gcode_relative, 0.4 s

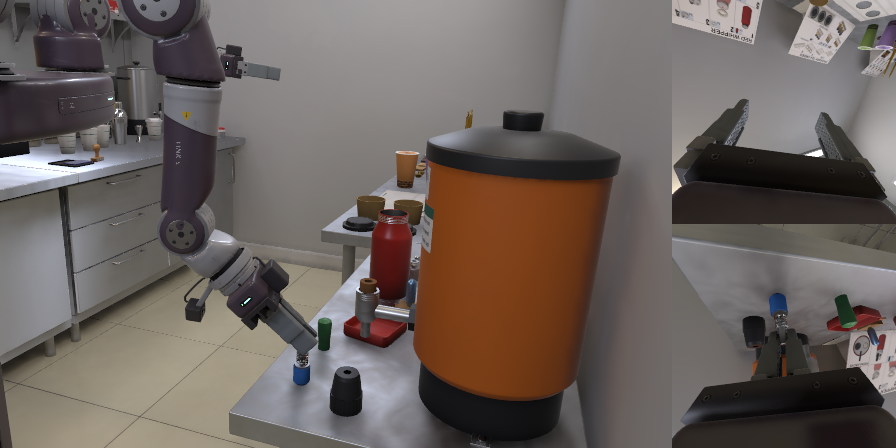R 472 -209 68, 70 -3 -71, 5 100 0, 12. L 418 448 419, 99 9 -12, -9 100 1, 94. Base. Camera 434 -897 430, 11 96 -27, 99 -10 4

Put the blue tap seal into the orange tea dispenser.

T1 G91 G1 X-1.0 Y-0.4 Z-1.7 A0.0 B0.0 C0.0 S44.5
